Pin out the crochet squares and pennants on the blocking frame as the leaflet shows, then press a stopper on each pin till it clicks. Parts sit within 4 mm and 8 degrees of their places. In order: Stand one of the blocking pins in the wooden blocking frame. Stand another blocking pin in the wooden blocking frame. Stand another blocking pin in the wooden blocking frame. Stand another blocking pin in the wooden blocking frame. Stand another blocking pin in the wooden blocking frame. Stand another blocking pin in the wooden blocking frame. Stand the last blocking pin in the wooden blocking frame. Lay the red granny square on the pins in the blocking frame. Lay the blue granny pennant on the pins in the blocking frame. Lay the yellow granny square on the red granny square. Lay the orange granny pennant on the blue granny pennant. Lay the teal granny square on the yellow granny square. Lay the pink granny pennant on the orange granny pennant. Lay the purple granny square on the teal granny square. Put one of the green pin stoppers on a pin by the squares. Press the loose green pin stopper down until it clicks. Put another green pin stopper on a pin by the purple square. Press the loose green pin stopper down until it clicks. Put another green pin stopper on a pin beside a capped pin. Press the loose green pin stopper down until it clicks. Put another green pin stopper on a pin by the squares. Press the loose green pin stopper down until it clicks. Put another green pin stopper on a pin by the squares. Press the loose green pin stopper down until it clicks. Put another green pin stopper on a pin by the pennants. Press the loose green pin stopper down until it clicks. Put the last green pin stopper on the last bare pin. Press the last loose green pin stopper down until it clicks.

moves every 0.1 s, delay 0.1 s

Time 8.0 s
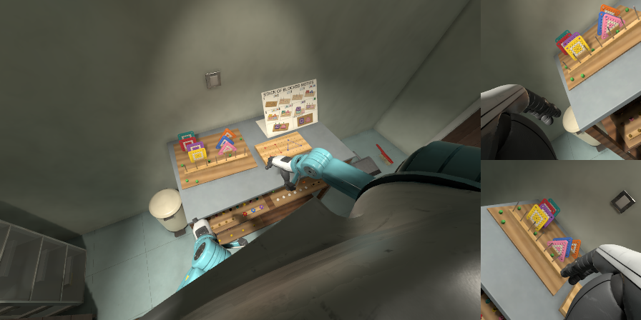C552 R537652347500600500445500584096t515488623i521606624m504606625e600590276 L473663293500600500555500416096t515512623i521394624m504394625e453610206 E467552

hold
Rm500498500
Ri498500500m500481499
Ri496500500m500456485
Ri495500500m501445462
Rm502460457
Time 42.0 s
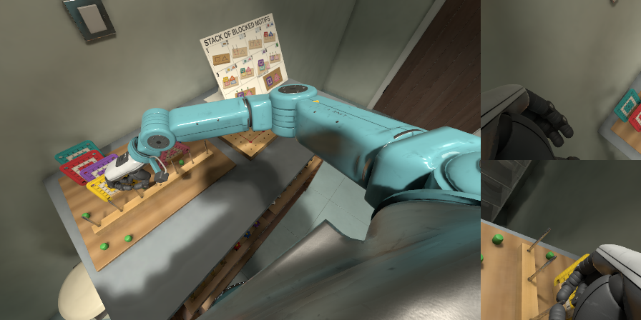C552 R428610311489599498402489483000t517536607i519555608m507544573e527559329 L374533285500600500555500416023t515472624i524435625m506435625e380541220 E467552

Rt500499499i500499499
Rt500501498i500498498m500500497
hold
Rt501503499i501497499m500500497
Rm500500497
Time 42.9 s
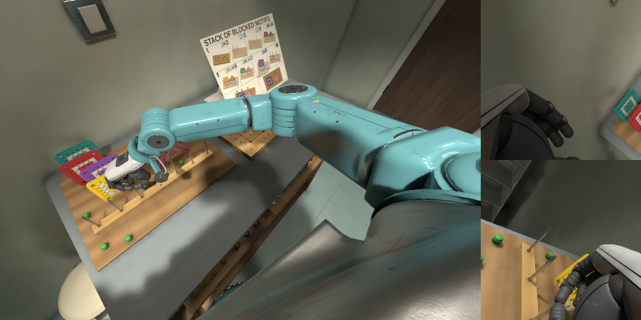C552 R428610311489599498402489483000t518537606i520553608m507543568e527559329 L374533285500600500555500416023t515472624i524435625m506435625e380541220 E467552

R500468500
R500460501
R503452503
R509451507e507473508
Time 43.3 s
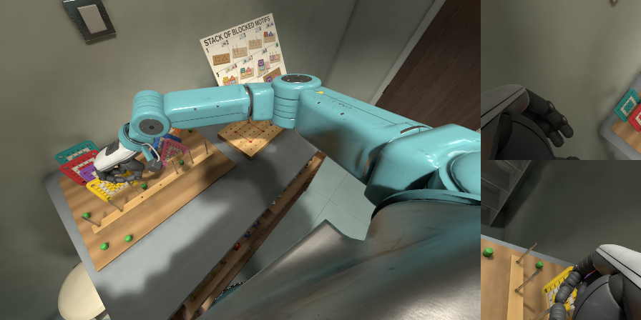C552 R428598311489599499402489483000t518537606i520553608m507543566e527553331 L374533285500600500555500416023t515472624i524435625m506435625e380541220 E467552

R522463516499501500500e522479510
R535480526499502500500e536489511
R543496532500503500500
R545504534
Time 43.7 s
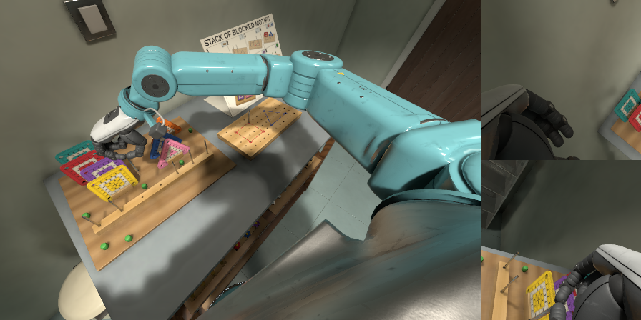C552 R437583318489599498402489484000t518537606i520553608m507543566e536545335 L374534285500600500555500416023t515472624i524435625m506435625e380541220 E467552

R545508534499502499500
R545508533499503499500
R545509534500503500500
R545508534500502500500e543500494
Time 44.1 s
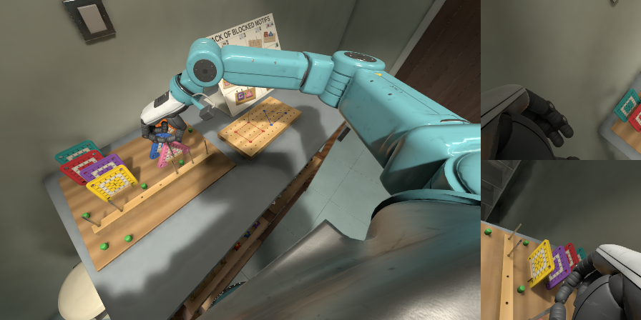C552 R456585332489599498401489488000t518537606i520553608m507543566e556547336 L374533285500600500555500416023t515472624i524435625m506435625e380541220 E467552

R545508534500502499500e539497493
R545508534500503499500e536498491
R545509533500503500500e533500490
R545508534500503500500e530499489
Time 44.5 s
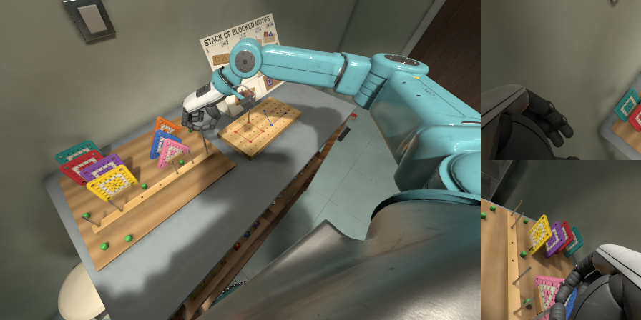C552 R475588346489599499401489492000t518537606i520553608m507543566e573547333 L374533285500600500555500416023t515472624i524435625m506435625e380541220 E467552

R545508534500503499500e525499490
R545508534500503499500e521498491
R545508533500503500500
R545508534
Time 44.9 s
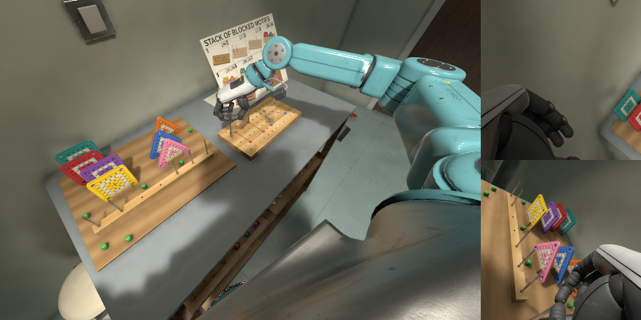C552 R494592361489599500401489496000t518537606i520553608m507543566e585547328 L374534285500600500555500416023t515472624i524435625m506435625e380541220 E467552

R545508534500502500500
R544509532500503499500
R537513527
R528517520500502500500
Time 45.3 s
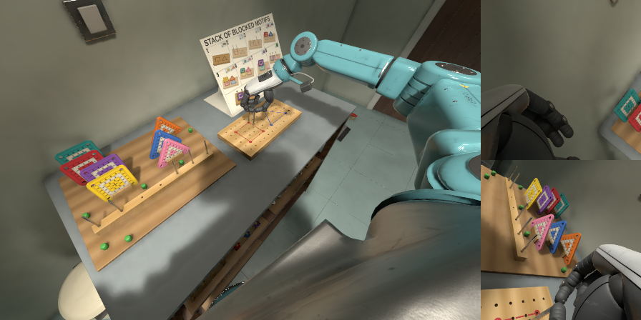C552 R514595375488599500401488500000t518537606i520553608m507543566e590547325 L374533285500600500555500416023t515472624i524435625m506435625e380541220 E467552

R515520512
R507519505
R501512501500500499500
R500505500
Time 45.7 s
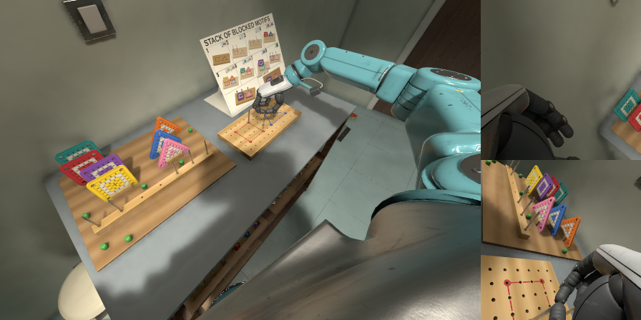C552 R522603380488599500401488501000t518537606i520553608m507543566e590550325 L374533285500600500555500416023t515472624i524435625m506435625e380541220 E467552

hold
hold
R500500500
R501501500501500500500
R501503500502500500500
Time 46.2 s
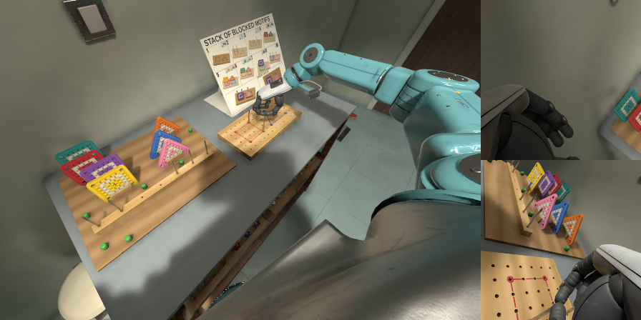C552 R522604380489599500401489502000t518537606i520553608m507543566e590550325 L374533285500600500555500416023t515472624i524435625m506435625e380541220 E467552

R501505500
R500506500
R500506500
R500506500
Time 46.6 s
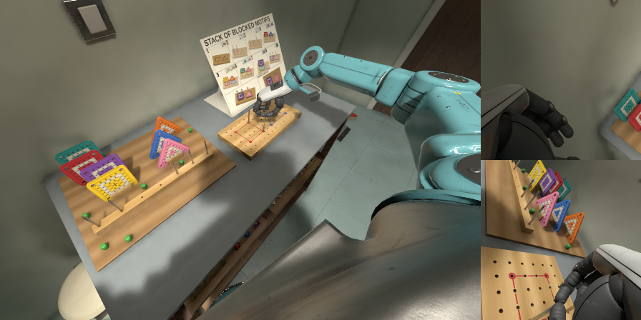C552 R522606381489599501401489501000t518537606i520553608m507543566e590551325 L374533285500600500555500416023t515472624i524435625m506435625e380541220 E467552

R500506500
R500506500e499498501
R500505500
R500505500
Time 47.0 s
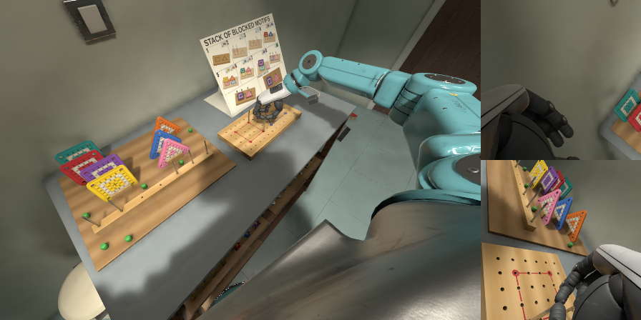C552 R522609380489599501401489501000t518537606i520553608m507543566e590551325 L374533285500600500555500416023t515472624i524435625m506435625e380541220 E467552

R500506500
hold
hold
hold
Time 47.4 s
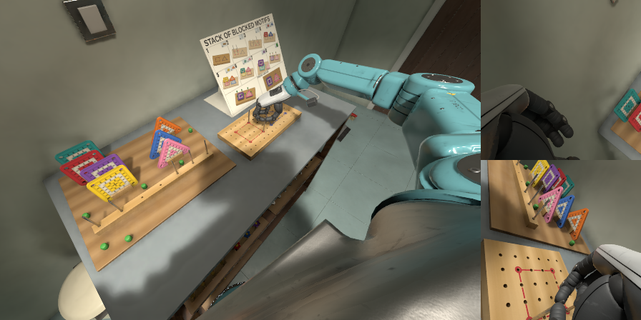C552 R522611381489599501401489501000t518537606i520553608m507543566e589552325 L374534285500600500555500416023t515472624i524435625m506435625e380541220 E467552

Rt501501499i500498499
Rt500501500i500499500
Rt500499500i500501500
Rt500498500i500502500
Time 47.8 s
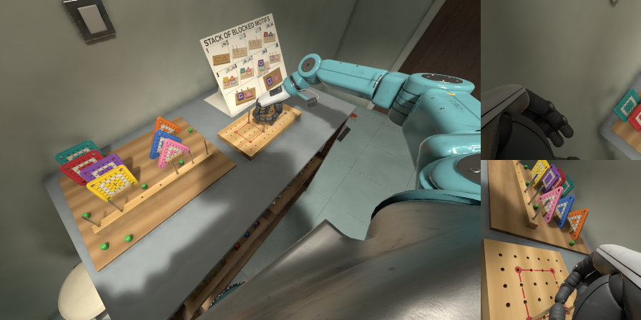C552 R522611381489599501401489501000t518536606i519554608m507543566e589552325 L374534285500600500555500416023t515472624i524435625m506435625e380541220 E467552

R500501500t500497500i500503500
Rt500497501i500503500
Rt500493500i499509500m500500503
Rt500495500m500500505
Rt500497500i499506500m500500506
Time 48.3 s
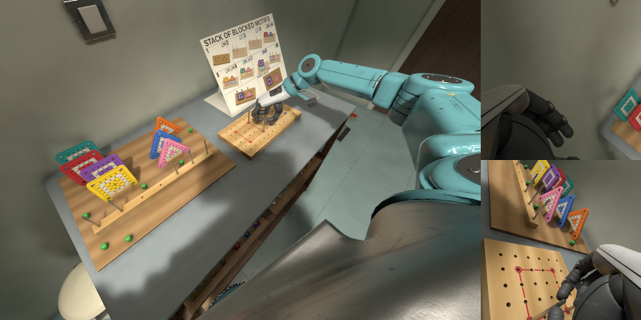C552 R522611381489599501401489501006t518530606i519561608m507543568e589552325 L374534285500600500555500416023t515472624i524435625m506435625e380541220 E467552

Ri499502500
Rm500500503
hold
hold
R500490500
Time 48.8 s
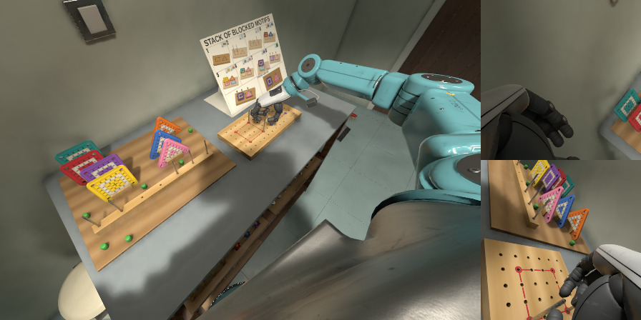C552 R522611381489599501401489501010t518529607i518564608m507543574e589552325 L374534285500600500555500416023t515472624i524435625m506435625e380541220 E467552

R499479499
R497467498
R493462495500499500500
R479471484500498500500
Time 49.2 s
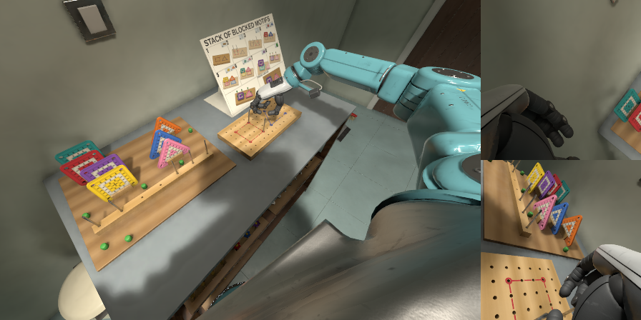C552 R521601380489599502401489501010t518529607i518564608m507543574e591549325 L374534285500600500555500416023t515472624i524435625m506435625e380541220 E467552

R464486472500496500500
R456495466500495500500
R455498465500495500500e488501507
R455499466499495500500e485501508
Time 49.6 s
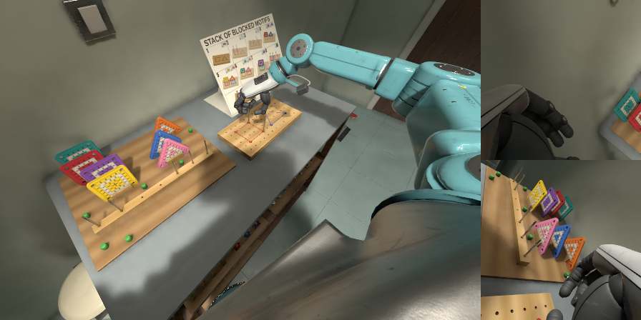C552 R506595368489599501401489495010t518529607i518564608m507543574e590547326 L374534285500600500555500416023t515472624i524435625m506435625e380541220 E467552

R455499466499495500500e480503510
R455500465500495500500e478504510
R454500465500495501500e475504510
R455499466500495501500
